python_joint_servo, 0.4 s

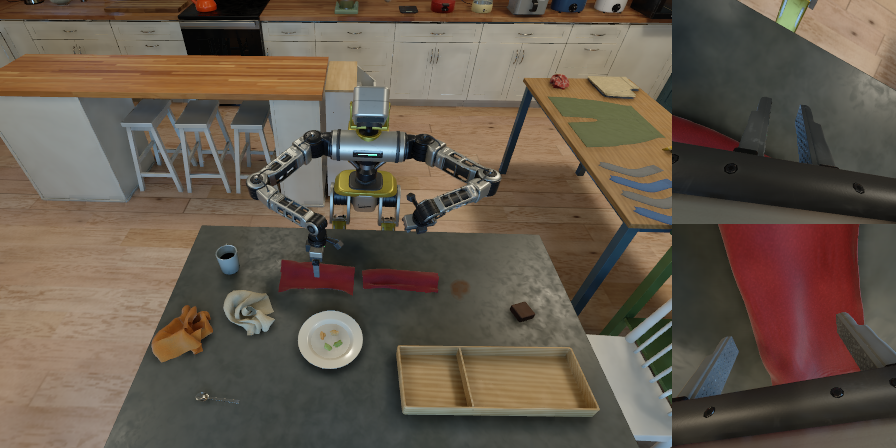R joints 77 43 -90 102 -101 84 -28, 437 -171 56, 0 0 -100, 100 -4 0, 100. L joints 88 49 -88 106 117 -102 -104, 335 184 170, -49 -10 -87, -26 96 4, 26. Torso joints 359. Base. Camera 1450 -19 1210, -73 -6 -68, -7 100 -1
right.servo_j([1.342, 0.744, -1.564, 1.782, -1.767, 1.460, -0.482])
right.gripper.move(0.100)
left.servo_j([1.536, 0.854, -1.530, 1.841, 2.041, -1.777, -1.821])
left.gripper.move(0.026)
torso.move(0.359)
base.move(0.000, 0.000, 0.000)

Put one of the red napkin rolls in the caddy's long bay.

right.servo_j([1.334, 0.742, -1.567, 1.777, -1.775, 1.451, -0.483])
left.servo_j([1.537, 0.853, -1.529, 1.840, 2.043, -1.780, -1.820])
